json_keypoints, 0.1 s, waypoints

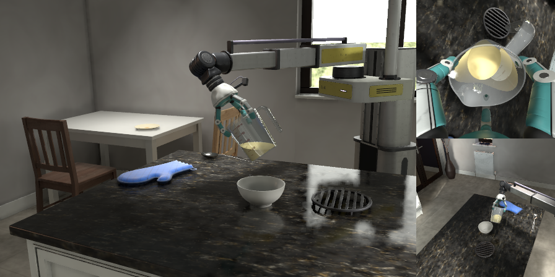R 755 432 234, -42 44 -80, 67 74 5, 109, tips 0 -62 147, 56 34 147, -50 31 147. Camera 1269 1739 509, -28 -93 -23, -96 29 -3
{"arm": {"points": [805.4, 379.4, 329.5, 712.0, 384.2, 230.5, 798.7, 479.5, 237.4], "thumb": [0.0, -62.4, 147.1], "index": [56.4, 34.5, 147.0], "middle": [-50.3, 30.8, 146.8]}}

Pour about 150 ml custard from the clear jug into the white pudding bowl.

{"arm": {"points": [778.6, 492.2, 345.0, 678.2, 513.1, 260.1, 755.1, 598.3, 268.1], "thumb": [0.0, -37.5, 146.3], "index": [17.4, 12.0, 143.0], "middle": [-13.1, 11.6, 139.9]}}
